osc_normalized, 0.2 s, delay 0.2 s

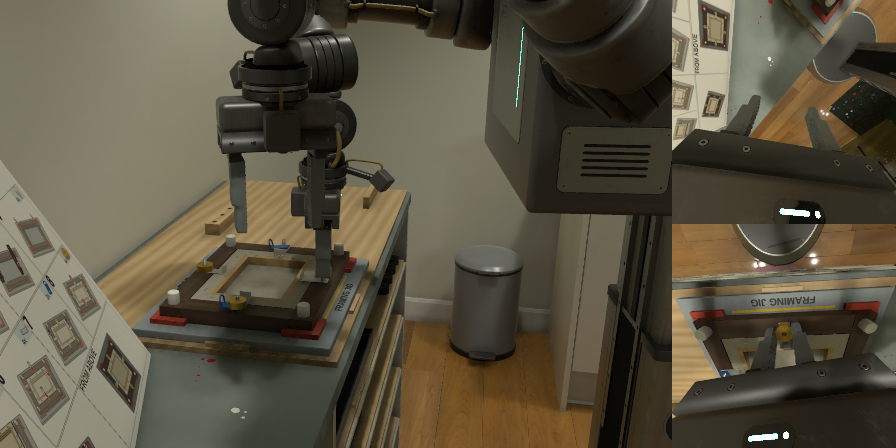R 370 -40 69, 0 0 -100, -3 100 0, 22. L 397 250 236, 0 0 -100, -96 -28 0, 64. Base. Camera 300 968 472, 5 -95 -32, -100 -5 1

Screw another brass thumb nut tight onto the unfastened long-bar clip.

[0.000, 0.000, -0.031, 0.000, 0.001, -0.021, 1.00, 0.000, 0.000, 0.000, 0.000, 0.000, 0.000, -0.16, 0.000, 0.000, 0.000]
